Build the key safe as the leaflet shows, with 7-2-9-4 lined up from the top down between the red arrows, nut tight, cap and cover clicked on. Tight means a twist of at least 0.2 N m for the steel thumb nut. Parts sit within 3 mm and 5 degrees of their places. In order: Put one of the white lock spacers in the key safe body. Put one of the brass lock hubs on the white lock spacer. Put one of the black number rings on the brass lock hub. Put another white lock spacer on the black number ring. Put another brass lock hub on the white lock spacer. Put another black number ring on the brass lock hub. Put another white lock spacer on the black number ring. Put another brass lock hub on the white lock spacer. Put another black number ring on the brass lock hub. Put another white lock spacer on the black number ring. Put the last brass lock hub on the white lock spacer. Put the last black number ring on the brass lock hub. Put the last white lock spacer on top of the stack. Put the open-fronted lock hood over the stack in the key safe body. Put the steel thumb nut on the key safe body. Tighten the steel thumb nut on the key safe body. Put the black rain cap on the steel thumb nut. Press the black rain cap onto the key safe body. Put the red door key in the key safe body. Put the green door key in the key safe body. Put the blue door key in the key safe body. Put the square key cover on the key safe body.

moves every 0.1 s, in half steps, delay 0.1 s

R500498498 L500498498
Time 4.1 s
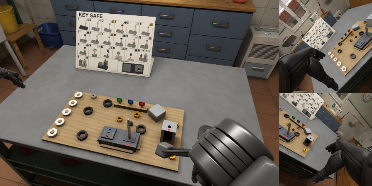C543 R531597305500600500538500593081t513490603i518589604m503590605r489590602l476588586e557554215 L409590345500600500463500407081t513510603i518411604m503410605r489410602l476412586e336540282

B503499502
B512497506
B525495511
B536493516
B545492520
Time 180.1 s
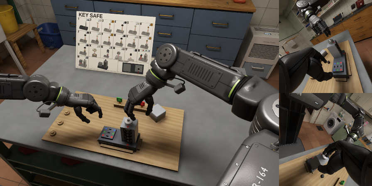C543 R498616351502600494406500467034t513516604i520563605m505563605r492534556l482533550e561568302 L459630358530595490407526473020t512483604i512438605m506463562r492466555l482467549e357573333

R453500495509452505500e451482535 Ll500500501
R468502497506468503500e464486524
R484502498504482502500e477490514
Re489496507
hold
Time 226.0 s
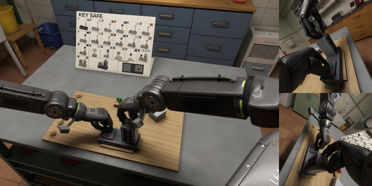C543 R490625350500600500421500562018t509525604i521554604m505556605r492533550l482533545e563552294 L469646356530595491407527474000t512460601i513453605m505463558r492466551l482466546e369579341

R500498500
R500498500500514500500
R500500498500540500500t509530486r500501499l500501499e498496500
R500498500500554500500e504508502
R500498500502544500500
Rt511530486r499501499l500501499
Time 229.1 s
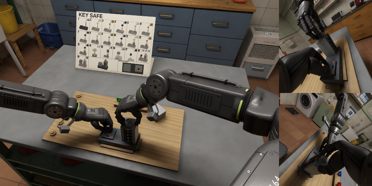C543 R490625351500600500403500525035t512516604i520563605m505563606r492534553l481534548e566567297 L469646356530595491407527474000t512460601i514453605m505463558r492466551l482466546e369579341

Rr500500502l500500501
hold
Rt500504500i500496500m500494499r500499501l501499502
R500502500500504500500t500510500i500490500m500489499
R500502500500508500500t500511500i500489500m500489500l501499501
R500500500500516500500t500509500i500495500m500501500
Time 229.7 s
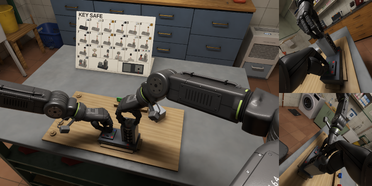C543 R490625351500600500403500526022t512522604i520556606m505556606r492534555l482533550e566567297 L469646356530595491407527474000t512460601i514453605m505463558r492466551l482466546e369579341

R500500498500536500500t500502499i499498499m500497498e501470490
R502502498500564498500t502516495i498492497m500491496r500500498l500500498
R500500498500572500500t504526489i497486495m499484493
R500498498500552502500t504527489i498485495r500500497l501500498
Rt506528488i498485495m499484493l501500498
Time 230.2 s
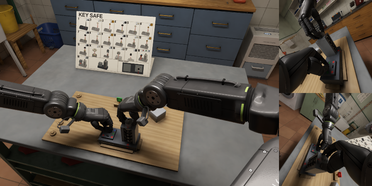C543 R490625350500600500419500559018t509524604i520554605m505556605r492534553l482533548e565558294 L469646356530595491407527474000t512460601i513452605m505463558r492466551l482466546e369579341

Rt509529487i497485495m500483493r500500498
Rr500500498l500500498
Rt510528487r500500498l500500498
R500498500500504500500t511530486i497484494m499482492r500500498
R500500500500530498500t511532484i497483493m499481491r500500498l500500498
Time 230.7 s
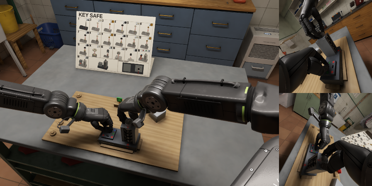C543 R490625350500600500421500562018t508525603i520554605m505556605r492533551l482533546e565557294 L469646356530595491407527474000t512460601i513452605m505463558r492466551l482466546e369579341

R500500500500556498500r500500498
R500498502500554500500t512532484r500501498l500501498e482466504
R502498502500536500500
Rt517532484m498480491
hold
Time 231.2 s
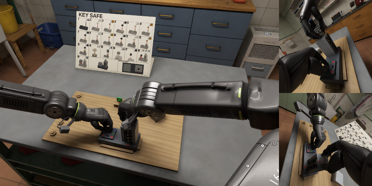C543 R490625350500600500440500580017t505525603i521553604m505557605r492534548l482534543e562552295 L469646356530595491407527474000t512460601i513452605m505463558r492466551l482466546e369579341

Rt518531484m499481491r500501499l500501499
hold
R502498502500494500500t510518494i497491497m502491496 Lt501503501i501506498r500500501
R500498498500478500500t499502500i500498500m498499500r500499501l500499501 Lt501509503i500500499m500500502r500500502l500500501
R498498498500466500500t497499500i500499500m498501500l500499501 Lt500516503i499492500m500500504r500500503l500500502
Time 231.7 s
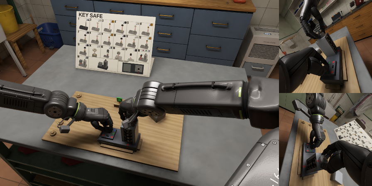C543 R490625351500600500439500579018t508525603i521555605m504554605r492535547l482535542e562552294 L469646356530595491407527474000t512460601i514453605m505463558r492466551l482466546e369579341

R500498498500464500500i500500499m499502500 Lt500519504i499490501m500500504l500500502
R500498498500472500500t499499499i500500499m499503500 L500506496t500522504i499491501
R500496498500480500500t500498499i500501499m499503500e504506500 L497496494t500526505i500494501r500500502l500500501
R500488498500486500500t502492500i499506500m500507500r500500502l500500501 L497482494t500528505i500498500
R498470496t504493501i499507500m502505500r500500503l500500503 L495468494t500528504
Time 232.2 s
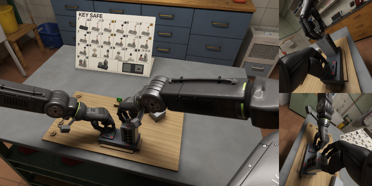C543 R490625351500600500423500564026t506521603i522559605m501559605r492534549l482534544e563553294 L470644356530595491407526474007t514472602i513442606m505463562r492466555l482466549e369578341

R504460498500498500500t505495501i498506500m503503500r500499503 L497466494t500524502l500501501
R512464499498504502500i499501500m503501500r499501504l501499504 L500474496t500513500
R534474499496512504500t503500500r500501503l501499503 L504478500500500502500t499494500
R566484500491522509500r500500502l500500501e536512456 L515472507502498504500t499487500
R600492500487534515500r500500502l500500501e550524437 L532464517503498512500
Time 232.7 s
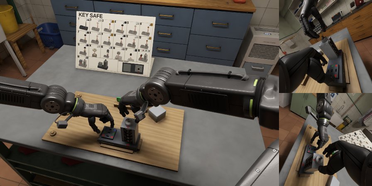C543 R493618351499600499425500566034t512516604i520563605m505563605r492534553l482533548e565553291 L469639356529595490407526474025t513490605i513442605m505463562r492466555l482467550e368576340

R629504501484544520500l500500502e561540422 L551460531506498520500t500492500
R647514500482550524500l500500501e560552416 L571478543509498527500
R657524499480552526500r500500501l500500501e554558414 L582518552511498531500
R657526499482552526500e544556417 L582552554511498531500
R650526497486550525500e535552422 L571568549511498527500
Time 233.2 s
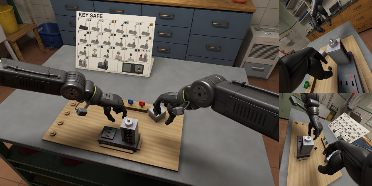C543 R524621351478597489454499589034t512516604i520563605m505563605r492534555l482533550e579563271 L483638366511599496404509473014t513480605i513442605m505463562r492466555l482467550e387570348

R634522497490546525500e526544433 L552562537508498521500
R614518497492538521500 L532544523507498513500
R586514496494530517500 L515526513505498508500
R554508497497520510500 L505512506
R530504499498512504500
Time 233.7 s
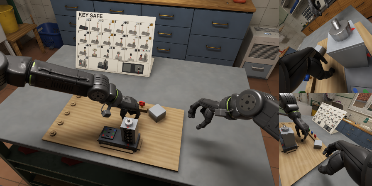C543 R547625351461592492479500598034t512516604i520563605m505563605r492534555l482533550e583571260 L490647371500600499404500472014t513480605i513442605m505463562r492466555l482467550e401573350

hold
hold
hold
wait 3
R494498497 L496500498
hold
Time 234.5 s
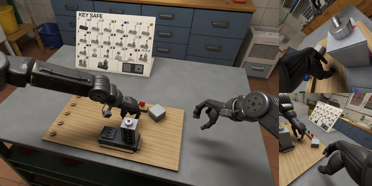C543 R548625351460591492481500598034t512516604i520563605m505563605r492534555l482533550e583571259 L490647371500600500404500472014t513480605i513442605m505463562r492466555l482467550e401573350

hold
R496498498 L496498498
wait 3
L498504498
L496510498
L496522498
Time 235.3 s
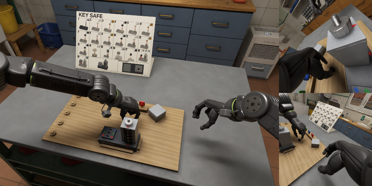C543 R548625351460591492481500598034t512516604i520563605m505563605r492534555l482533550e583571259 L490648372500600500404500472014t513480605i513442605m505463562r492466555l482467550e401573350

L496528498
L498526498
L498520498
L498512498
hold
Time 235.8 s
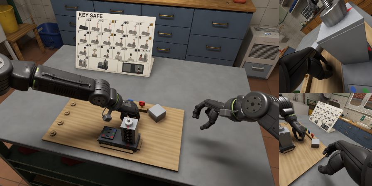C543 R548625351460591492481500598034t512516604i520563605m505563605r492534555l482533550e583571259 L490653372500600500404500472014t513480605i513442605m505463562r492466555l482467550e402576350

hold
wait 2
Lt500494500i500505500
hold
Lt500494500i500505500
Lt500494500i500506500
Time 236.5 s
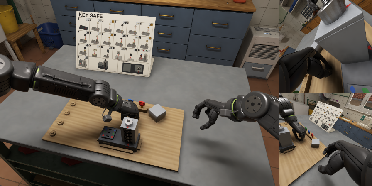C543 R548625351460591492481500598034t512516604i520563605m505563605r492534555l482533550e583571259 L490653372500600500404500472008t513475605i513446606m505463562r492466555l482467550e402577350

Lt500494500i501506500
Lt500496499i500504499
Lt501490496i502510496m500500499r500500499l500500499
Lt502483493i503516493m500500497r500500497l501500498
L498498498t502482493i503517493
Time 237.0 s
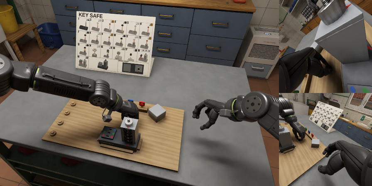C543 R548625351460591492481500598034t512516604i520563605m505563605r492534555l482533550e583571259 L490653372500600500404500472004t513473605i513449605m505463562r492466555l482467549e402577350

L498494498t502482493m500500497l501500498
L497480494m500500497r500500498l500500498
L497460490r500500498e496474498
L498432482m500500497r500500498l500500498e487454495
L497404472e483438492
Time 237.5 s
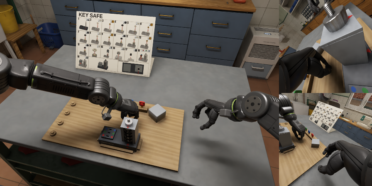C543 R548625351460591492481500598034t512516604i520563605m505563605r492534555l482533550e583571259 L490648371500600500404500472003t513472604i513449605m506463557r492466551l482467546e401573350

L498384462m500500498r500500498l500499498e479430488
L497370452m500500498r500500498e478426484
L498372442e480424480
L499386430
L499412428m500499498r500499499l500499499
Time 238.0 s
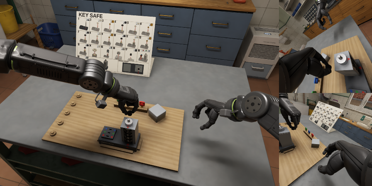C543 R548625351460591492481500598034t512516604i520563605m505563605r492534555l482533550e583571259 L490623361501600500404501472003t513472604i513449605m506463554r492466549l482466544e396557346

L499444430
L499474446
L497494466
L498502482r499499499
hold
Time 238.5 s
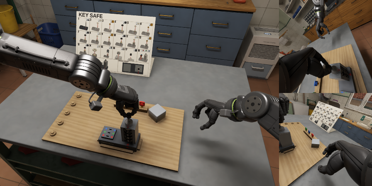C543 R548625351460591492481500598034t512516604i520563605m505563605r492534555l482533550e583571259 L490616351500600500404500472004t513472604i513449605m506462552r492465548l482465543e395551344

hold
hold
L498500498
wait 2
L496502498
hold
L496508498502500500500
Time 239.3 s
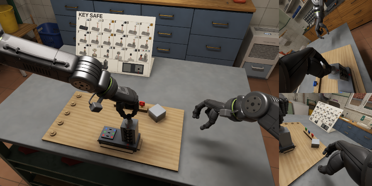C543 R548625351460591492481500598034t512516604i520563605m505563605r492534555l482533550e583571259 L490617351500600500404500472004t513472604i513449605m506462552r491464547l482465543e395552344

L496510498
L496514498
L496516498
L496514496
L498510496
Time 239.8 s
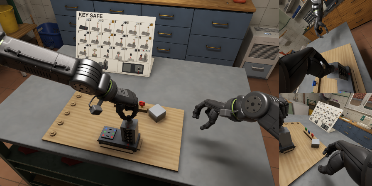C543 R548625351460591492481500598034t512516604i520563605m505563605r492534555l482533550e583571259 L490620351500600501404500472004t513472604i513449605m506462552r491464547l482465543e395553345

hold
hold
L498500498
hold
hold
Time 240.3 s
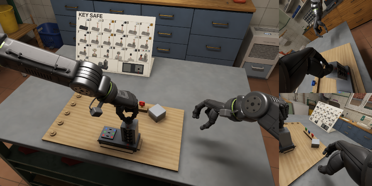C543 R548625351460592492481500598034t512516604i520563605m505563605r492534555l482533550e583571259 L490620351500600501404500472004t513472604i513449605m506462552r491464547l482465543e396553345

Lt501491497i502509497
Lt500499500i500501500
Lt500501500i500499500
Lt500501500i499498500
Lt500502500i500498500
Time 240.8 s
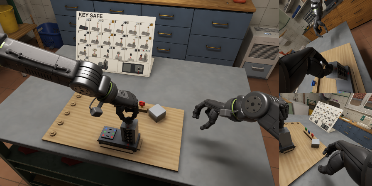C543 R548625351460591492481500598034t512516604i520563605m505563605r492534555l482533550e583571259 L490621351500600501404500472006t512473605i513447605m506462552r491464547l482465543e396553345

Lt500502500i500497500
Lt500505500i500496500m500501504r500500501l500501502
Lm500501505r500502505
Lm500500506l501502505
Lm500500505r500501503l500501503
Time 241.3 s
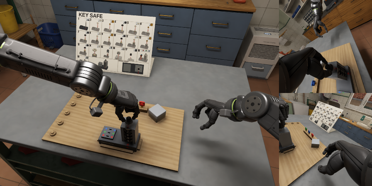C543 R548625351460591492481500598034t512516604i520563605m505563605r492534555l482533550e583571259 L490621351500600500404500472013t512478605i513443605m506463556r491466550l481466545e396553345

Lm500500502r500500502l500500503
L498496498m499500502r500500502l500500501
L498490498m499500502l501500501
L498482498r500500502l501500501e500488496
L498478498m500500502
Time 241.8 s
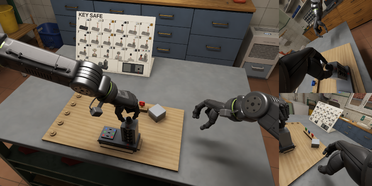C543 R548625351460591492481500598034t512516604i520563605m505563605r492534555l482533550e583571259 L490620351500600500404500472014t512479604i513442605m505463560r491466554l482467548e395552345

L498478498r500500502l500500501
L500482498
Lm500500501
L498496498498500500500
hold
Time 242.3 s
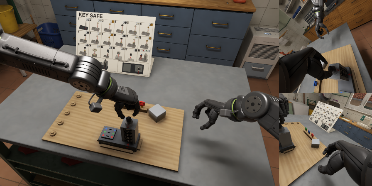C543 R548625351460591492481500598034t512516604i520563605m505563605r492534555l482533550e583571259 L490616351500600500404500472014t512479604i513442605m505463562r491466556l482467549e395551344

hold
hold
Lt500497500i500503500
Lt500495500i500505500
Li500505500
Lt500496500i500506500
